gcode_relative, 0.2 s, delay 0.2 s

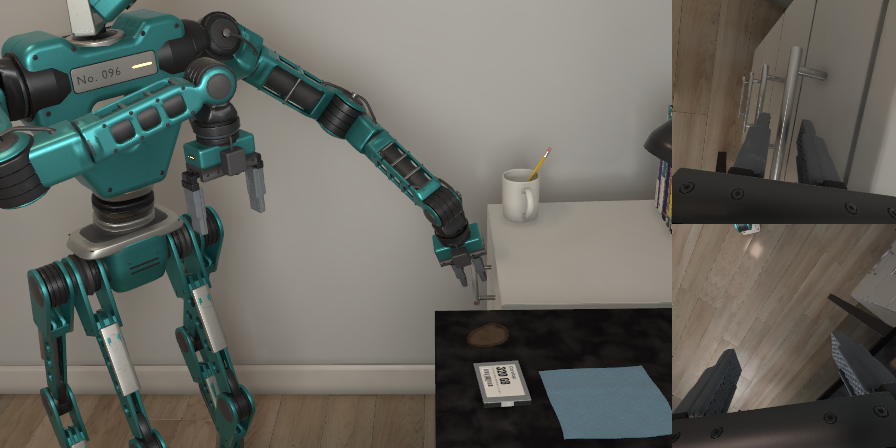R 410 5 381, 0 0 -100, 0 100 0, 94. L 394 564 37, -2 42 -91, 68 67 30, 30. Camera 1450 -579 911, -72 54 -43, 63 77 -8

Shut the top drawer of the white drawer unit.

T2 G91 G1 X-17.8 Y-17.6 Z21.3 A-0.3 B0.1 C-0.1 S58.7
